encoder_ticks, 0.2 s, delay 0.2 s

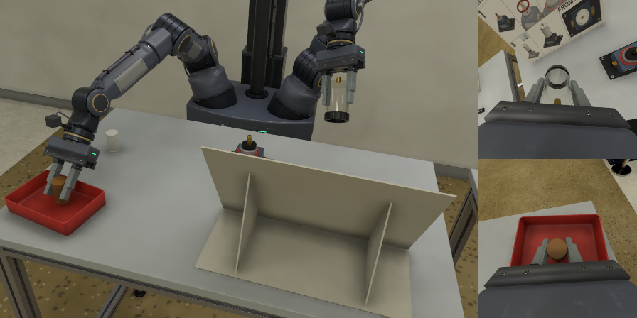R joints -13 64 -50 49 41 30 159, 800 -312 42, 70 -11 -70, -15 -99 0, 33. L joints -34 0 -26 101 -38 48 166, 502 278 225, 60 11 -79, -41 -81 -42, 53. Torso joints 455. Base. Camera 1467 231 668, -82 -16 -56, -22 97 5
1906,2780,1476,2604,2512,2391,3860,33,1660,2052,1755,3195,1620,2592,3933,53,455,0,0,2048

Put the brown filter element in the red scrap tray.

1910,2785,1483,2608,2515,2380,3853,70,1660,2051,1755,3195,1619,2592,3934,43,455,0,0,2048
